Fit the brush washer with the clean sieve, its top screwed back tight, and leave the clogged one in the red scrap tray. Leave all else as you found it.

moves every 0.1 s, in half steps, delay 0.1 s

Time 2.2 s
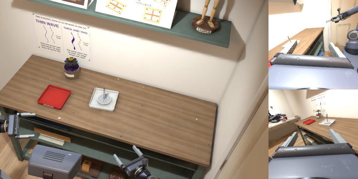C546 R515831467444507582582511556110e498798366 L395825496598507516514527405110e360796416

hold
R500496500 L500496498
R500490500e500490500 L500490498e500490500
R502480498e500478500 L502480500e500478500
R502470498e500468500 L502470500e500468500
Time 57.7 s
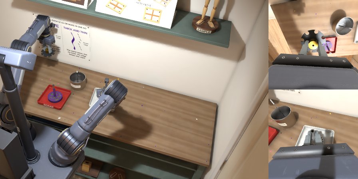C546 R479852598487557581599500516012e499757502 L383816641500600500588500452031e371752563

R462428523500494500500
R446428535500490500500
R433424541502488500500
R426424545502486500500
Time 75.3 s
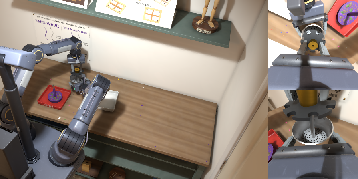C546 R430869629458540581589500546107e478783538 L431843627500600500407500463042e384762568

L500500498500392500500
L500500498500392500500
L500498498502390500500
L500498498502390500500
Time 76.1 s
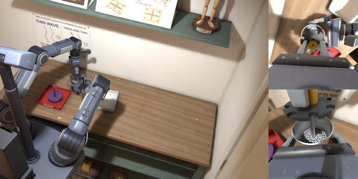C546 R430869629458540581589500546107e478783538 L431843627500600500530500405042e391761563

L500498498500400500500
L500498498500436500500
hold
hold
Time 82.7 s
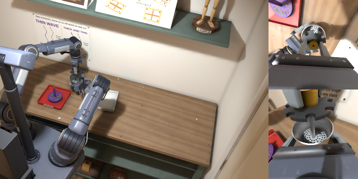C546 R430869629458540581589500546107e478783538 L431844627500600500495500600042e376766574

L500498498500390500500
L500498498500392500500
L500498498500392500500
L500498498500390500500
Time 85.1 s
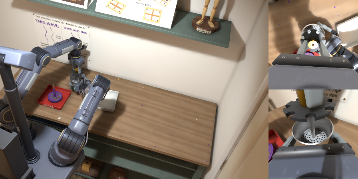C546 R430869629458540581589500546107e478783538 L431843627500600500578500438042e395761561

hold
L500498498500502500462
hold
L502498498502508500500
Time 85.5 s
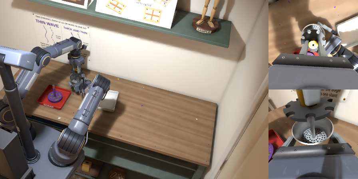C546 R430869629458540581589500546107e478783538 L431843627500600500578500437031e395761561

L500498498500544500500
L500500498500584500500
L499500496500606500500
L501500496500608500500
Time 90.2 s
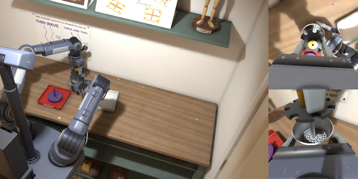C546 R430869629458541581589500546107e477783538 L431844627500600500572500430059e369773580

L500456498
L490444494502496500540
L477440487500494500540
R498496498 L459442481500490500540e458468487
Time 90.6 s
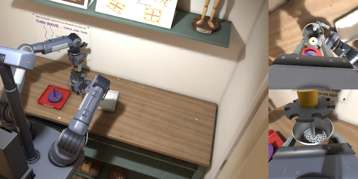C546 R430869629458541581589500546107e477783538 L430834626500600500573500431059e367768577

R498494500 L439444473500484500540e440460481
R493488506 L423446466500480500530
R489482515 L420450464500480500500
R482480531502502500500 L425454466500482500500
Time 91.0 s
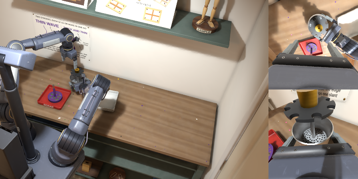C546 R430868630458541581589500546107e476783538 L416823621500600500580500440109e353758571

R477480542 L431456466498482500500
R470484550502504502500 L445466473498486500500
R471490554 L463478482500490500500
R469494556502504502500 L479486488
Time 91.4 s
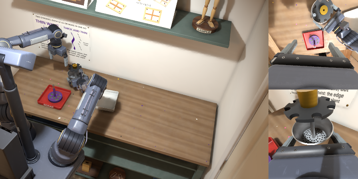C546 R424866640460541582590500544107e470787542 L403815615500600500587500450109e343751563

R469494556502504500500
R471494552502504500500
R477498542
R484502530502502502500
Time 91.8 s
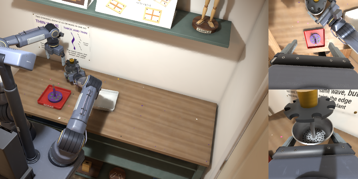C546 R418866650462542583591500542107e465793545 L401814614500600500587500451109e342750562

R491504516
R495504505
R500502500
R500500498
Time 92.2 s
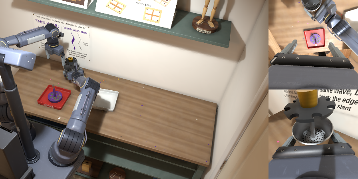C546 R416869655462541583591500541108e463799547 L401814614500600500587500451109e343750562

hold
hold
R500500498500500500510
hold
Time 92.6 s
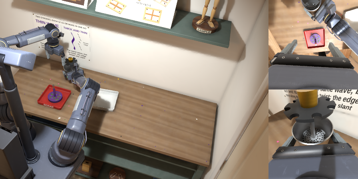C546 R416869656462541583591500542107e463800547 L401814614500600500587500451109e343750562

R501498496
R504496489 L500498498
R507492478
R513486468
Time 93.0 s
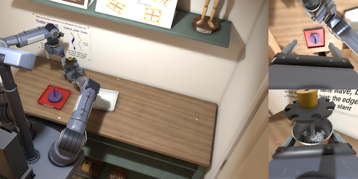C546 R416868655462540583591500541110e463799547 L401814614500600500587500451109e343751562

R517478457
R523470448
R526458441
R527448439
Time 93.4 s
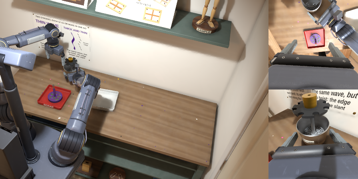C546 R420863646462541583591500541110e465784542 L401814614500600500587500451109e343750562

R525446439
R526446441e528438461
R520458452e526454468
R513468468e517468476
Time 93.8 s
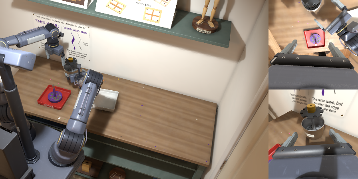C546 R426852634462541583591500541110e470770534 L401814614500600500587500451109e343751562

R506482482e510486488
Re505496495
hold
R502498498
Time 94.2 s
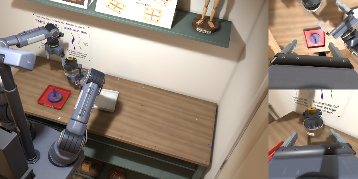C546 R427849631462541583591500541110e471768533 L401814614500600500587500451109e343751562

hold
hold
hold
hold
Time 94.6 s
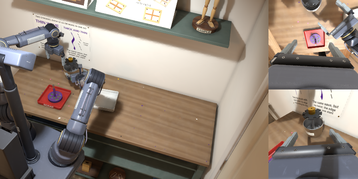C546 R427849631462541583591500541110e471768533 L401814614500600500587500451109e343751562

hold
hold
hold
hold
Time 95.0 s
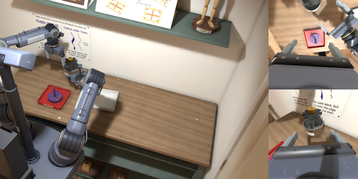C546 R427849631462541583591500542110e471768533 L401814614500600500587500451109e343751562

hold
hold
hold
hold
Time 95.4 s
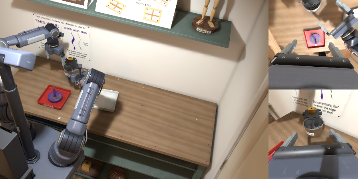C546 R427849631462541583591500542110e471768533 L401814614500600500587500451109e343751562

done
